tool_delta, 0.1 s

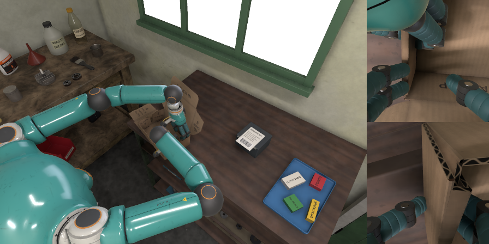R -63 889 611, 23 91 35, -63 -14 77, 4, tips 0 -8 143, 12 13 147, -12 13 146. L -50 828 660, 5 100 -1, -61 4 79, 40, tips 0 29 145, 12 -27 145, -12 -28 146. Base. Camera 1735, -3 75 66, 100 4 0

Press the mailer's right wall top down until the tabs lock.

R504500507500501500496t500507497i500497499m500492497 L501506519496501500502t500500500i500497504m500500500
